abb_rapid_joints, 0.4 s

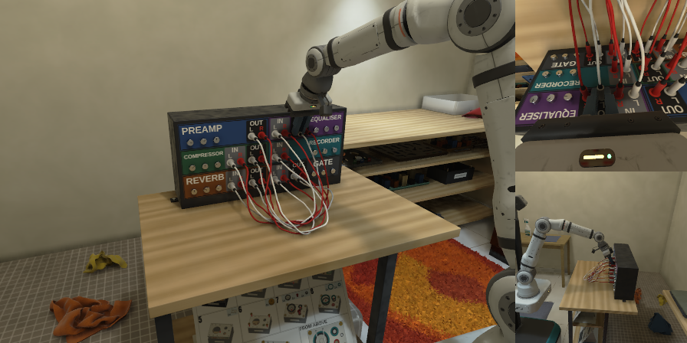R joints -12 16 90 -6 43 10, 700 110 200, 51 4 -86, -8 100 -1, 11. Torso joints 300. Base. Camera -156 487 422, 90 -27 -35, -29 -96 -1
MoveAbsJ [-11.5,15.7,89.9,-5.9,42.9,10.0], vmax, fine, tool0;
g_MoveTo 11.2;
Set_torso [299.9];
Set_base [0.0,0.0,0.0];

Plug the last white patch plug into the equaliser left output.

MoveAbsJ [-11.7,14.5,91.9,-6.6,40.2,10.7], vmax, fine, tool0;
g_MoveTo 26.2;
Set_base [0.2,0.0,0.0];
